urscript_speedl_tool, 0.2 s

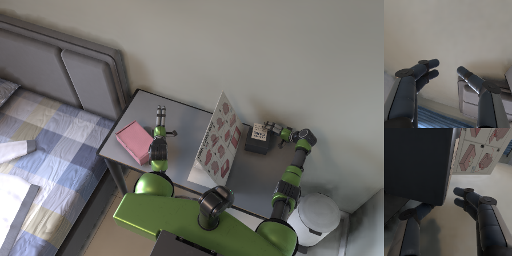R 416 1544 1022, -85 12 52, -24 -95 -18, 22, tips 0 -20 145, 12 19 146, -12 19 146. L -139 1367 999, 3 -32 95, -12 94 32, 34, tips 0 26 145, 12 -25 147, -12 -25 146. Base. Camera 1633, 1 84 55, 100 -1 0

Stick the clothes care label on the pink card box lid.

speedl(in_tool([0.000, 0.000, 0.000, 0.00, 0.00, 0.00]), a=5) # right
rq_move(213) # right
set_thumb([0.000, 0.008, -0.003]) # right
set_index([0.000, -0.013, -0.001]) # right
set_middle([0.000, -0.011, 0.000]) # right
speedl(in_tool([0.000, 0.000, 0.000, 0.00, 0.00, 0.00]), a=5) # left
rq_move(186) # left
set_thumb([0.000, 0.000, 0.000]) # left
set_index([0.000, 0.000, 0.000]) # left
set_middle([0.000, 0.000, 0.000]) # left
set_base([0.000, 0.000, 0.00])
